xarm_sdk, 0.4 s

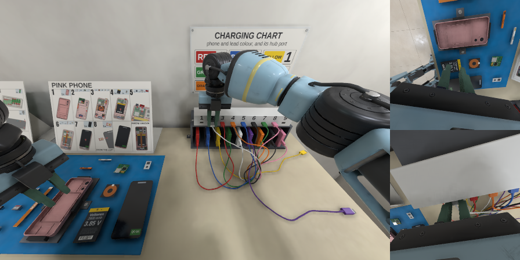R 643 -69 136, -2 0 -100, -1 -100 0, 16. L 363 320 127, 0 0 -100, 94 -34 0, 21. Base. Head 0 37. Camera 215 0 427, 80 0 -60, 0 -100 0
right.set_servo_cartesian([643.0, -69.2, 136.1, 179.9, 1.2, -0.4])
right.set_gripper_position(121)
left.set_servo_cartesian([362.7, 319.7, 127.3, -179.8, 0.0, 70.0])
left.set_gripper_position(160)
base.move(0.0, 0.0, 0.0)
head.move(0.0, 37.3)

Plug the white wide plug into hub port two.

right.set_servo_cartesian([650.0, -69.0, 135.1, 180.0, 0.6, -0.5])
right.set_gripper_position(0)
left.set_servo_cartesian([363.8, 319.9, 126.5, -179.7, 0.0, 70.0])
